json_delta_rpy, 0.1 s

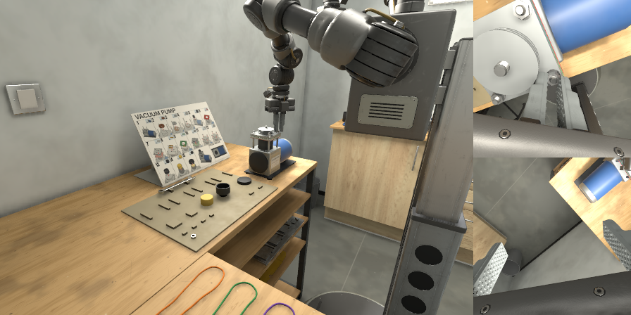R 337 -302 532, 0 0 -100, 53 85 1, 110. L 434 -78 193, 0 0 -100, -62 -79 0, 12. Base. Camera -8 886 444, 53 -78 -34, -83 -56 0

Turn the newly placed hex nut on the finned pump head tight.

{"left": {"position": {"x": -0.2, "y": 0.4, "z": 0.0}, "rotation": {"roll": 0.0, "pitch": 0.1, "yaw": -0.5}, "grip": 0.25}}
